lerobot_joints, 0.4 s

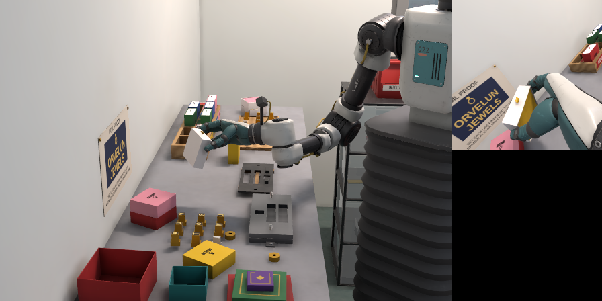R joints -11 24 107 -54 -70 154, 417 -479 195, 86 -40 -32, -38 -92 13, 81, tips 15 -2 125, 24 94 125, 6 94 126, -10 43 56, -22 42 51. Torso joints 387. Base. Camera 1493 701 738, -66 -67 -34, -71 70 0
{"j1.pos": -10.6, "j2.pos": 23.6, "j3.pos": 107.3, "j4.pos": -54.4, "j5.pos": -70.1, "j6.pos": 154.1, "grip.pos": 84, "thumb_x.pos": 15.0, "thumb_y.pos": -1.7, "thumb_z.pos": 124.9, "index_x.pos": 23.5, "index_y.pos": 93.8, "index_z.pos": 125.3, "middle_x.pos": 6.1, "middle_y.pos": 94.1, "middle_z.pos": 126.2, "ring_x.pos": -9.8, "ring_y.pos": 43.0, "ring_z.pos": 56.0, "little_x.pos": -21.7, "little_y.pos": 41.7, "little_z.pos": 50.8, "t1.pos": 387.4, "forward.pos": 0.0, "left.pos": 0.0, "turn_left.pos": 0.0}

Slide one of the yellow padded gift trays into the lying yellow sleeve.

{"j1.pos": -10.6, "j2.pos": 23.4, "j3.pos": 107.4, "j4.pos": -54.6, "j5.pos": -70.1, "j6.pos": 153.9, "grip.pos": 69, "thumb_x.pos": 15.6, "thumb_y.pos": 9.7, "thumb_z.pos": 126.0, "index_x.pos": 23.3, "index_y.pos": 86.5, "index_z.pos": 126.3, "middle_x.pos": 6.1, "middle_y.pos": 90.7, "middle_z.pos": 126.2, "ring_x.pos": -10.0, "ring_y.pos": 42.4, "ring_z.pos": 55.7, "little_x.pos": -21.1, "little_y.pos": 41.2, "little_z.pos": 51.5, "t1.pos": 387.4, "forward.pos": -17.5, "left.pos": -20.5, "turn_left.pos": -13.1}
